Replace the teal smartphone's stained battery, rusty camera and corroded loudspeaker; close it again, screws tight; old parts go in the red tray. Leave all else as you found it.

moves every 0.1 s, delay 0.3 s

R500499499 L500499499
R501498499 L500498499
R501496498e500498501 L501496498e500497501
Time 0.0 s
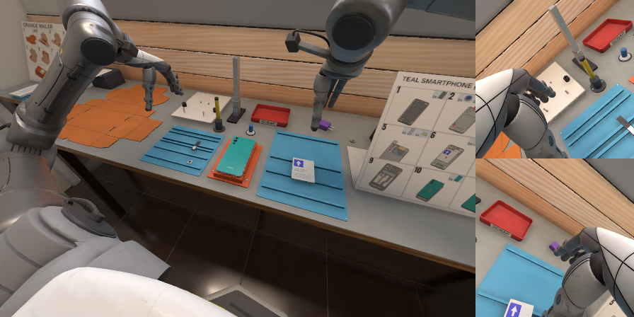C545 R549558348500600500545500589104t509490633i525612635m507613635r489613631e613513280 L444564377500600500455500411104t509510633i525388635m507387635r489387631e376571319 E527545

R501492498e500494501 L501492498e500493500
R500489498e499490501 L500488498e500490500
R500486499e499488501 L500485499e501487501
R500483499e499485501 L500482499e501484501
R501479499e500482501 L501479499e501480501
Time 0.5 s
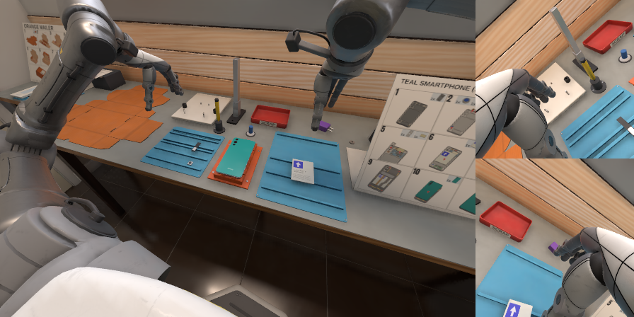C545 R549558348500600500545500589104t509490633i525612635m507613635r489613631e613513280 L444564377500600500455500411104t509510633i525388635m507387635r489387631e376571319 E527545

R501477498e500479501 L501476498e500478501
R500474498e499477501 L500473498e500475501
R500472498e499477501 L500472498e500474501
R500474499e499478501 L500474499e501476501
R501476499e499478501 L501476499e501477501
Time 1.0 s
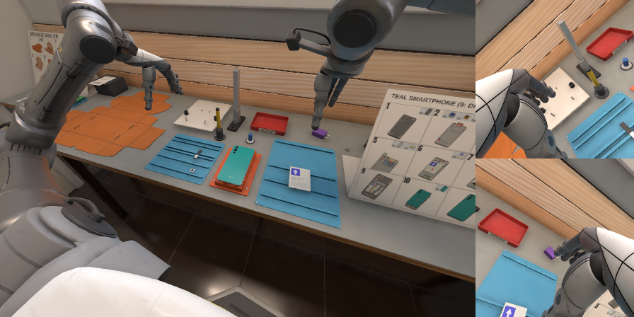C545 R549557348500600500545500589104t509490633i525612635m507613635r489613631e613512280 L444563377500600500455500411104t509510633i525388635m507387635r489387631e376570319 E527545

R500478499e499479501 L501477499e501478501
R500478499e499480501 L500477498e500479500
R500479498e500481501 L500479498e500481500
R501478498e500480501 L500478499e501480500
R501477498e500479501 L501477499e501478501
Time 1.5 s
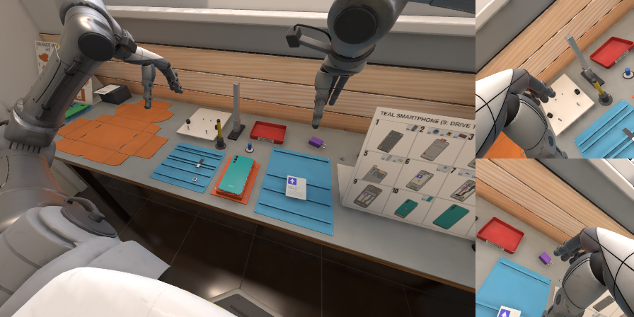C545 R549556348500600500545500589104t509490633i525612635m507613635r489613631e613512280 L444562377500600500455500411104t509510633i525388635m507387635r489387631e376569319 E527545

R501477499e499479501 L501476498e500477501
R500478499e499480501 L500477498e500479500
R500479499e499481501 L500478498e500480500
R500479498e499481501 L500479499e501480501
R501481498e500482501 L501481499e501482500
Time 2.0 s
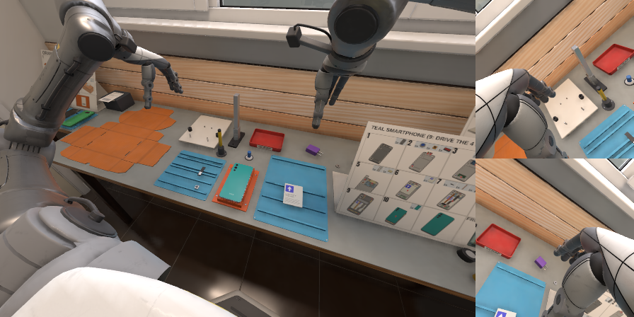C545 R549556348500600500545500589104t509490633i525612635m507613635r489613631e613512280 L444562377500600500455500411104t509510633i525388635m507387635r489387631e376569319 E527545

R501478498e500480501 L501478498e501480500
R501476499e499479501 L501476498e500477501
R500478498e499481501 L500477498e500479501
R500482498e499483502 L500481498e501482500
R500479499e500481502 L500480499e501481500
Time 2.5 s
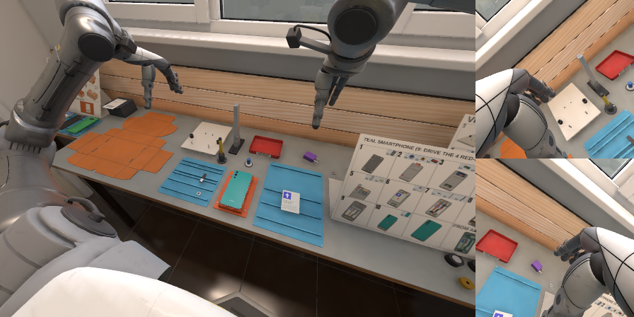C545 R549556348500600500545500589104t509490633i525612635m507613635r489613631e613512280 L444562377500600500455500411104t509510633i525388635m507387635r489387631e376569319 E527545

R501476499e499478501 L500476499e501477501
R501476498e499479501 L501476498e500477501
R501478498e499481501 L501477498e500479501
R500481498e499482502 L500481498e501482500
R500480498e499481502 L500479499e501481500
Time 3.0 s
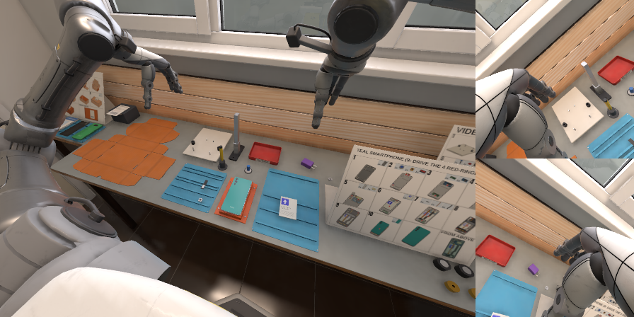C545 R549556347500600500545500589104t509490633i525612635m507613635r489613631e613512280 L444562377500600500455500411104t509510633i525388635m507387635r489387631e376569319 E527545

R500478498e499479501 L500477498e501478501
R501478498e499480501 L501477498e500478501
R501478498e499481501 L501478498e500479501
R501479499e499482502 L501479498e501480501
R500479499e499481502 L500479498e501480500
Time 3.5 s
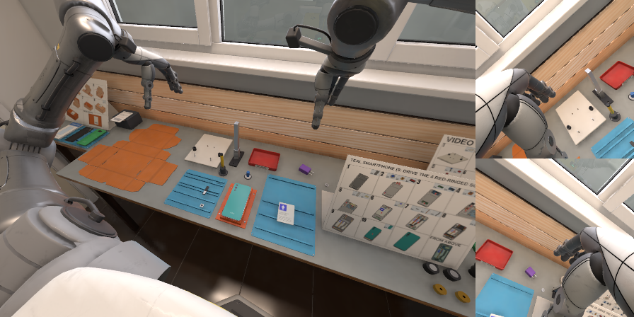C545 R549556347500600500545500589104t509490633i525612635m507613635r489613631e613513280 L444562377500600500455500411104t509510633i525388635m507387635r489387631e376571319 E527545

R500478498e499479502 L500477498e501479500
R500476498e499478501 L500476498e501477501
R501476498e499479501 L501476498e501477501
R501478498e500480501 L501478498e500478501
R501478498e500480501 L501478499e501479501
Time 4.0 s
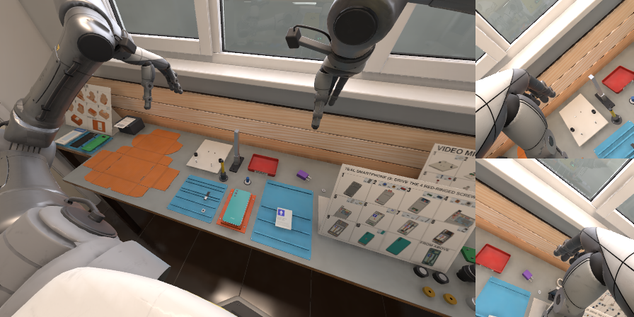C545 R549557347500600500545500589104t509490633i525612635m507613635r489613631e613512280 L444562377500600500455500411104t509510633i525388635m507387635r489387631e376570319 E527545

R501478498e499480501 L500477499e501479501
R500478498e499480501 L500477498e501479501
R500479498e499481502 L500479498e500480500
R500481498e500482502 L501481498e500481500
R501484498e500483502 L501484498e500484499
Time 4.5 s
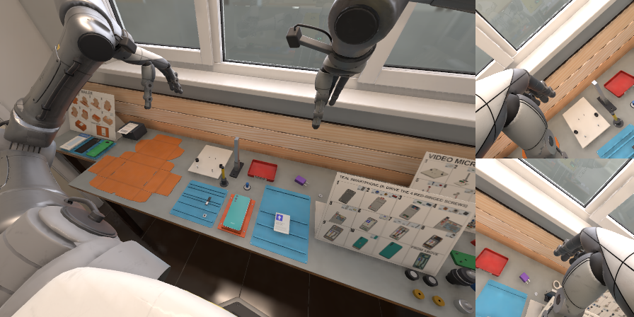C545 R549556347500600500545500589104t509490633i525612635m507613635r489613631e613512280 L444562377500600500455500411104t509510633i525388635m507387635r489387631e376570319 E527545

R501488498e500488502 L501487498e501488500
R501491498e499493502 L500491498e501492500
Re498497502 L500495498
R500497499
hold
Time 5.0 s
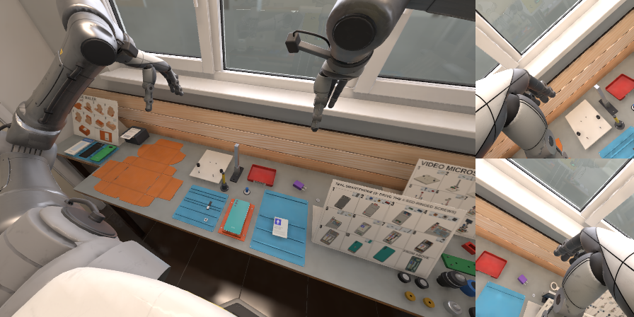C545 R549558347500600500545500589104t509490633i525612635m507613635r489613631e613513280 L444564377500600500455500411104t509510633i525388635m507387635r489387631e376572319 E527545

hold
hold
L501497498
R501494498e499497501 L501493498e501495501
R501486498e499489501 L500486498e501487501
R501478498e499482501 L500479498e501480501
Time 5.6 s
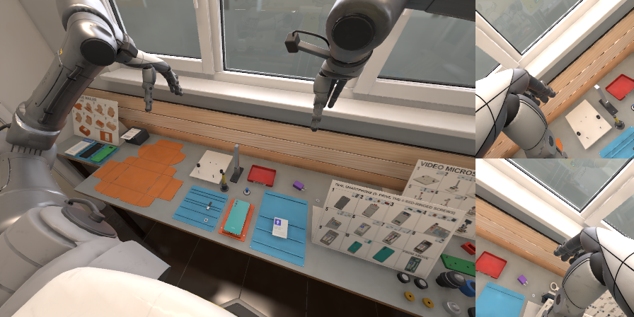C545 R549558347500600500545500589104t509490633i525612635m507613635r489613631e613513280 L444564377500600500455500411104t509510633i525388635m507387635r489387631e376571318 E527545

R500476497e499479501 L500475497e501477501
R500477497e499479501 L501476497e501478501
R501483498e500483502 L501482498e501483500
R501492499
hold
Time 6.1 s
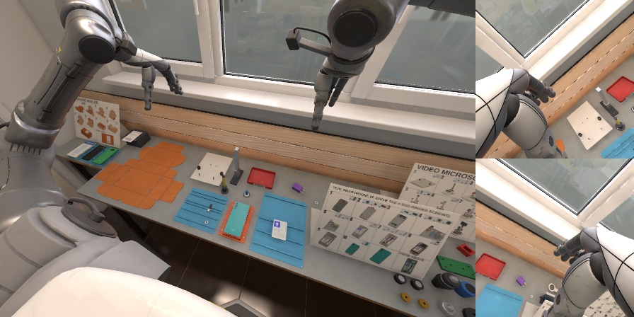C545 R549557347500600500545500589104t509490633i525612635m507613635r489613631e613511280 L444563377500600500455500411104t509510633i525388635m507387635r489387631e376569319 E527545

hold
hold
hold
hold
L502500499500500499500
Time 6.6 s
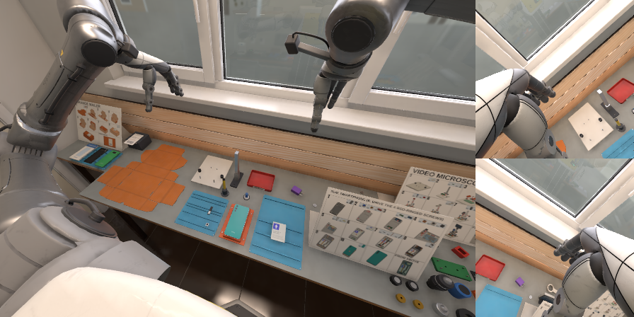C545 R549559347500600500545500589104t509490633i525612635m507613635r489613631e613513280 L444564377500600500455500411104t509510633i525388635m507387635r489387631e376571318 E527545

L506505503499499497500
L511512508497498495500e501505501
L516520512496497492500e503508501
L522529516494496489500e505514502
L527538519493495486500e507519502
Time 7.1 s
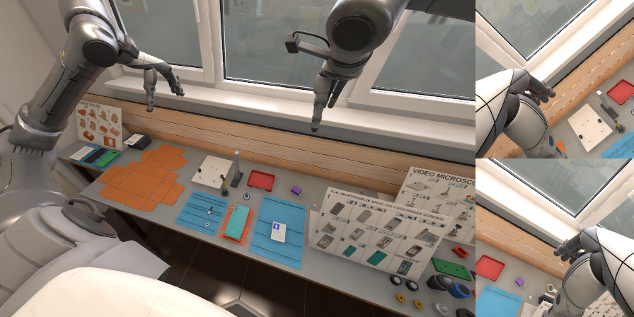C545 R549558347500600500545500589104t509490633i525612635m507613635r489613631e613513280 L445565378502600499456500410104t509510633i525388635m507387635r489387631e376572319 E527545

L532547521491494484500e509522502
L537556522490492482500e510525501
L541566520489490481500e513529501
L543575516488489481500e514533499
L544580511488489481500e515533498
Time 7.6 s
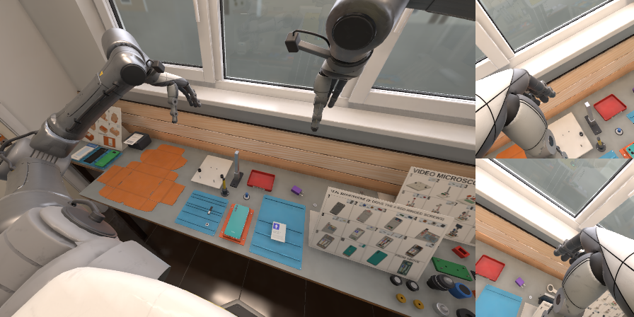C545 R549558347500600500545500589104t509490633i525612635m507613635r489613631e613513280 L460585388526596486463496407104t509510633i525388635m507387635r489387631e380581320 E527545

L544578506491489483500e514528499
L540561503500493488500e510513503
L535534502512499494500e505496508
L532508501522506498500e502481513
L533491496529513499500e501473516
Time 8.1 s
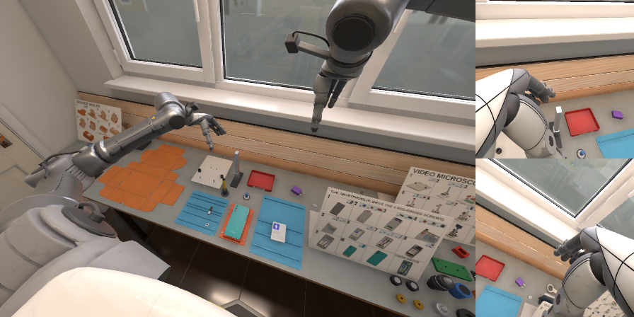C545 R549558347500600500545500589104t509490633i525612635m507613635r489613631e613513280 L483623395556579475477486404104t509510633i525388635m506387635r489387631e386593320 E527545

L535483488533522498500e502469517
L535484476533530497500e503472515
L530490463530537498500e504473514
R500499498 L522499453527541501500e506475514
L513505450524542503500e508478514
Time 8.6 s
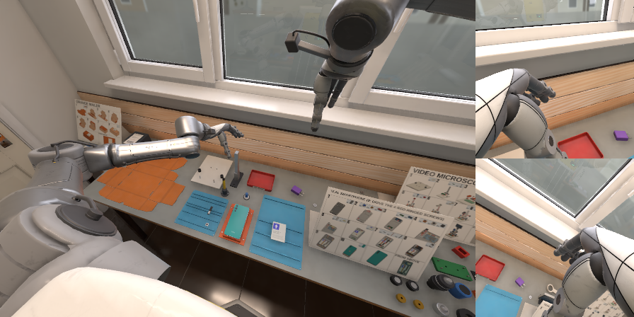C545 R549558347500600500545500589104t509490633i525612635m507613635r489613631e613513280 L499626396557582496460523411104t509510633i525388635m506387635r489387631e386583326 E527545

L504512450522543505500e510481514
L495517453519543507500e512485514
L485522458516541509500
L476525463513539511500
L469525468510536512500
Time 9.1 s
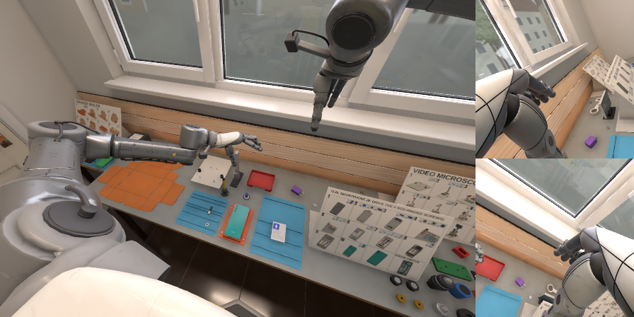C545 R549558347500600500545500589104t509490633i525612635m507613635r489613631e613513280 L508627372551586498415550485104t509510633i525388635m506387635r489387631e389570333 E527545

L465524473507532513500
L463521479505527512500
L465517484503523512500
L469513488502519511500
L476509492501514509500
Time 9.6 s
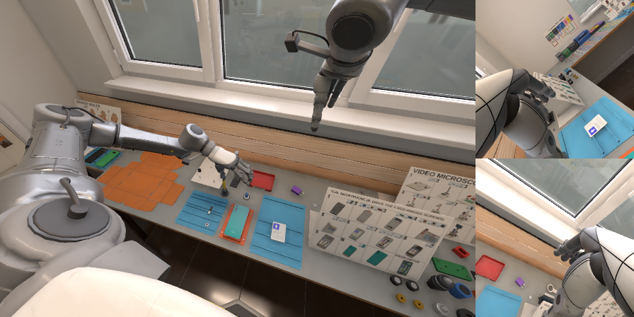C545 R549558347500600500545500589104t509490633i525612635m507613635r489613631e613513280 L493641355530595491418530548104t509510633i525388635m506387635r489387631e393563337 E527545

L484505495500509506500
L492502497500505503500
L497500498
hold
L500499499500500501500
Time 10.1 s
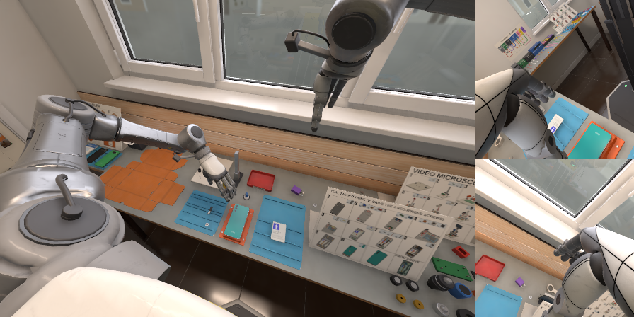C545 R549558347500600500545500589104t509490633i525612635m507613635r489613631e613513280 L480647351514598488429518568104t509510633i525388635m506387635r489387631e394560339 E527545

hold
hold
R499501498500500502500
R494504497500501506500e502504501
R489507496499501510500e504506500
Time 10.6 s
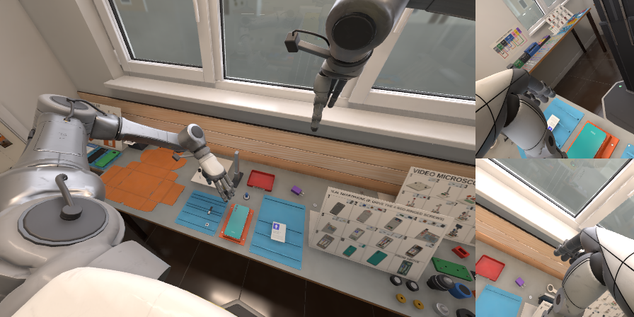C545 R549558347500600500545500589104t509490633i525612635m507613635r489613631e613513280 L479647351512598488430517570104t509510633i525388635m506387635r489387631e395560339 E527545

R484508495499502515500e505509500
R479510493498503520500e507513500 L501499498
R473510492497505525500e508515500
R469509491495507530500e510518499
R466506490493509535500e512521498
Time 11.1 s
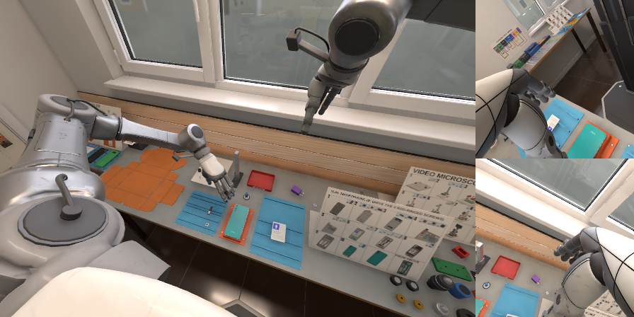C545 R541562346479598498546512588104t509490633i525612635m507613635r489613631e615516280 L479647351512598488430517569104t509510633i525388635m506387635r489387631e395560339 E527545

R464500489490512539500e513522497
R464492489487515543500e514525496
R466484492484519547500e515528495
R472476497480522551500e516530493
R480469502475524554500e516532492
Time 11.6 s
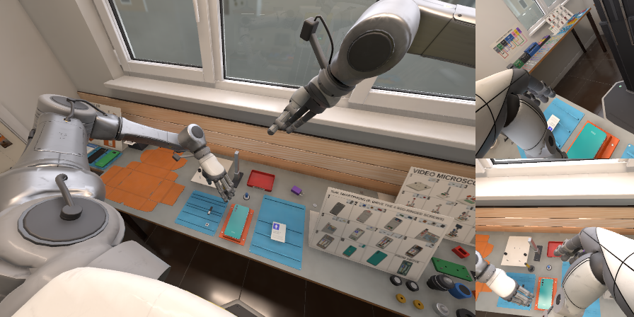C545 R521563341425566495542553574104t509490633i525612635m506613635r489613631e621525278 L479647351512598488430517570104t509510633i525388635m506387635r489387631e395560339 E527545

R489465508472525555500e515535492
R495464512471524556500e512540494
R498465512472521556500e509548497
R501467511473518556500e502556501
R506472510474516556500e496563503
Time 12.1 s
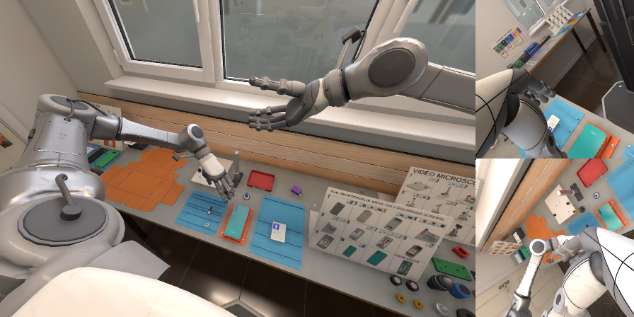C545 R509546344402491520498594533104t509490633i525612635m506613635r489613631e627536275 L479647351512598488430517570104t509510633i525388635m506387635r489387631e395560339 E527545

R515478511474516555500 Le501506500
R526490513472517554500
R537503515469518554500e485571497
R545519515467519553500e483572493
R548536512466519550500
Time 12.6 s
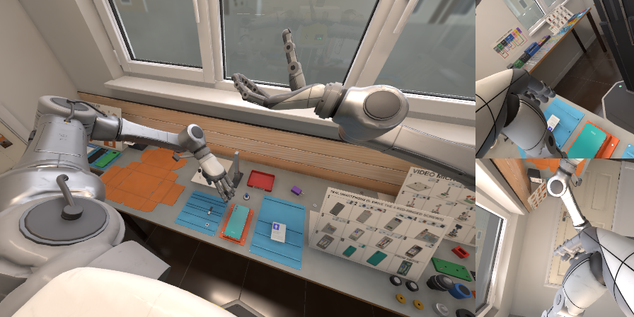C545 R517529354464438570415553503104t509490633i525612635m506613635r489613631e627565275 L479647351512598487430518569104t509510633i525388635m506387635r489387631e394561338 E527545

R548551507464520548500
R549567503461521547500
R551585498456523549500e484550479
R552598492453525551500e493537475
R550599486455527550500e502523475
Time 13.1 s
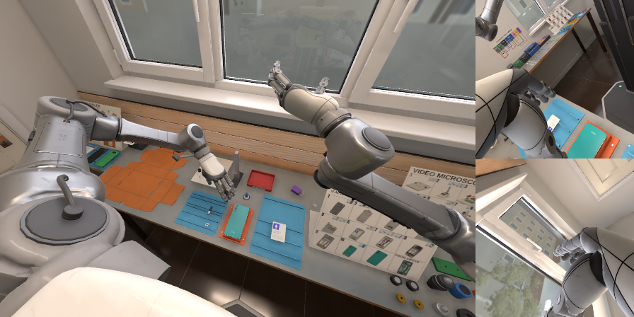C545 R544552363530496595407476528104t509490633i525612635m506613635r489613631e619596268 L479647351512598488430517569104t509510633i525388635m506387635r489387631e394561339 E527545

R546590479460529545500e507514477
R540579473465530539500e510508479
R535569468468531534500e510504481
R530561465471532529500e509503482
R526552463474531524500e508502484
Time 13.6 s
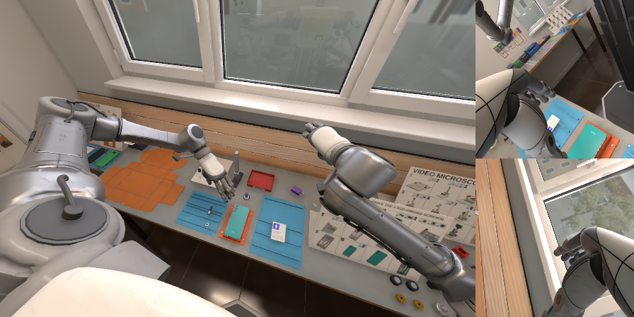C545 R568604354529584546467463587104t509490633i525612635m506613635r489613631e621609255 L479647351512598488430517570104t509510633i525388635m506387635r489387631e394561339 E527545

R523544463476530519500e508501486
R520537464479528515500e506501488
R517530467482525511500e506500489
R514524470484521509500e505500490
R512519473486518507500e504500492
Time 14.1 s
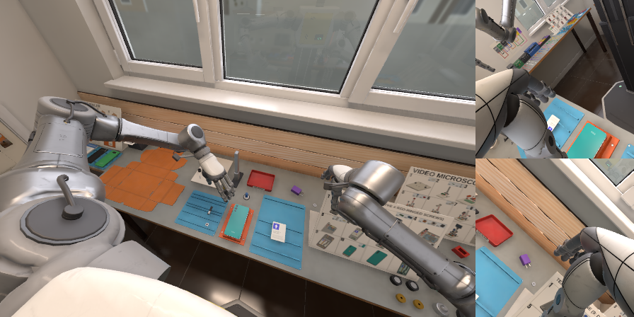C545 R580631334500600495527505596104t509490633i525612635m506613635r489613631e625611245 L479647351512598488430517569104t509510633i525388635m506387635r489387631e394561339 E527545

R509514478489515504500e503500494
R507510484492511503500e502499497
R505506489495507502500e502499498
R503503494
R501500497
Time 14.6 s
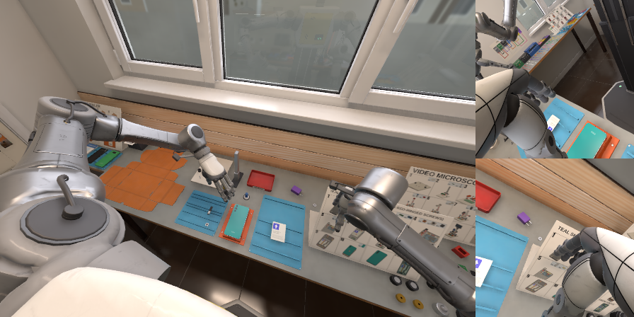C545 R585641321483596476552529580104t509490633i525612635m506613635r489613631e627611241 L479647351512598488430517570104t509510633i525388635m506387635r489387631e394561339 E527545

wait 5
R501499497
hold
hold
hold
B501501503
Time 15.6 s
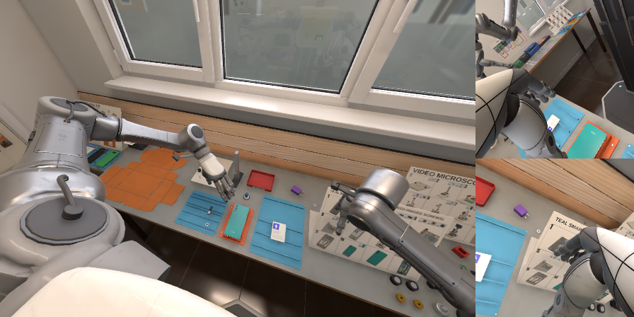C545 R586642319482595475554531578104t509490633i525612635m506613635r489613631e628611240 L479647351512598488430517570104t509510633i525388635m506387635r489387631e394561339 E527545

B504503513
B509507528
B514511543
B519515555
B522518565
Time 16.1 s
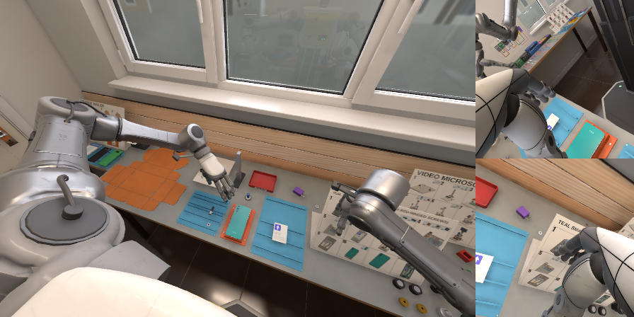C545 R585642320482595475554531578104t509490633i525612635m506613635r489613631e627611241 L479647352512599488430517570104t509510633i525388635m506387635r489387631e394561340 E527545

B523519572
B523520574
B523519572
B521518566
B518515557
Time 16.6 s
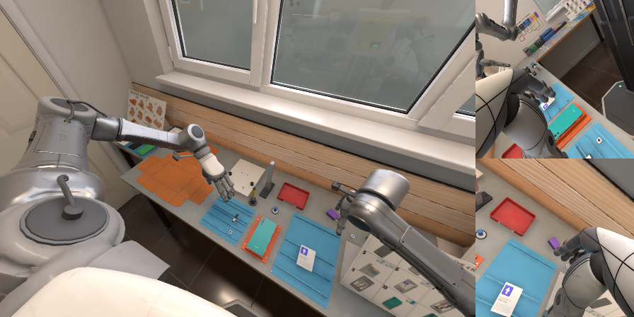C545 R586642319482595475554531578104t509490633i525612635m506613635r489613631e628611234 L479647351512598487430517569104t509510633i525388635m506387635r489387631e398561339 E527545

B514512544
B510508530
B505504514
hold
hold
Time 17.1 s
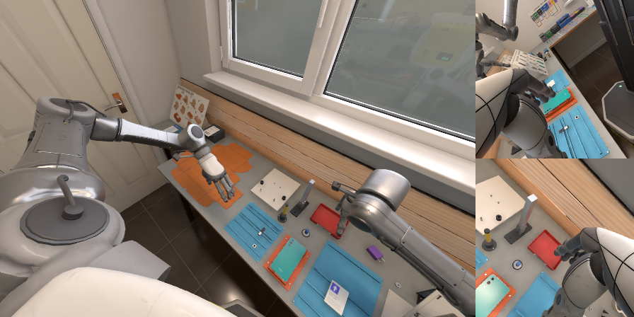C545 R586642318482595474554531578104t509490633i525612635m506613635r489613631e629611238 L479647350512598487430518569104t509510633i525388635m506387635r489387631e395561338 E527545

hold
hold
hold
E493502
E471510
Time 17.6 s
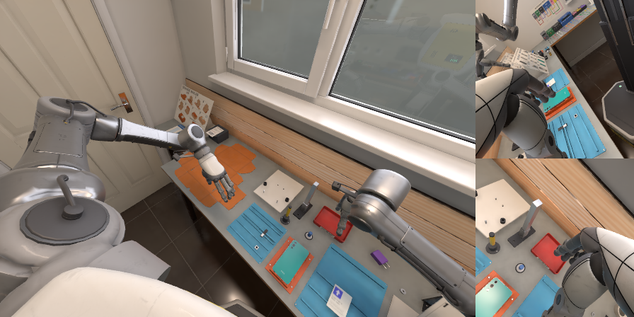C545 R586642319482595475554531578104t509490633i525612635m506613635r489613631e628611240 L479647351512598488430517570104t509510633i525388635m506387635r489387631e394561339 E527545

E439521
E405533
E381541
E372544
L501499499 E382540
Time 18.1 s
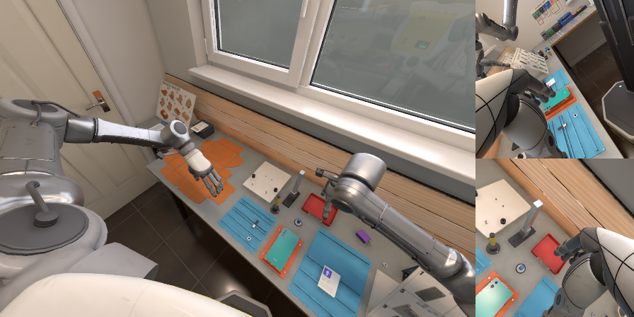C549 R566640335488595472538531587104t509490633i525612635m506613635r489613631e623610265 L456646345514598490418517555104t509510633i525388635m506387635r489387631e375560317 E516548

E410531
E446518
R502499499
hold
hold
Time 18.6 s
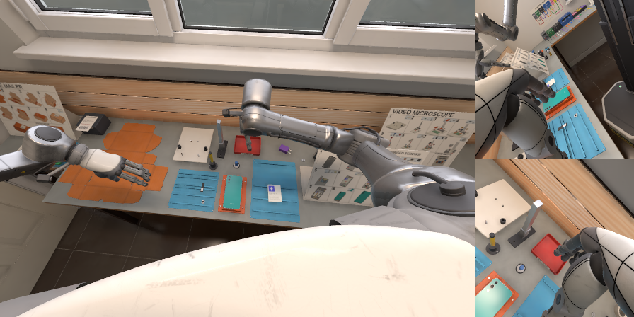C559 R504637356504595469488531594104t509490633i525612635m506613635r489613631e588606325 L403642308517598499402517505104t509510633i525388635m506387635r489387631e348556243 E485559

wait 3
Lt500499500i500499500
Lt503481504i501490496m500494500r500499500
Lt508450504i502479490m500481497r499489497
Lt515417489i503465477m499464488r496477490
Lt518408466i503468475m498458479r494470484
